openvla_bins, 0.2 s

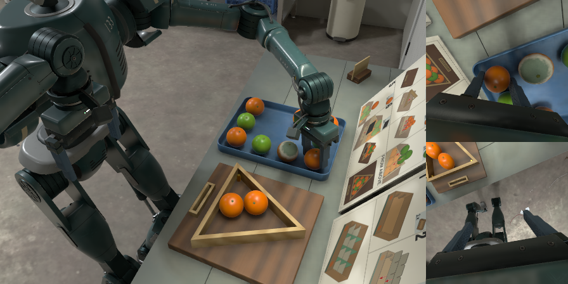R -219 18 725, 5 72 69, -51 61 -61, 110. L 263 38 1018, 16 76 63, -49 -50 72, 53. Base. Camera 781, -5 -72 -69

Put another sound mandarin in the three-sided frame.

128 128 128 128 128 128 255 125 115 117 128 127 127 115 128 128 128
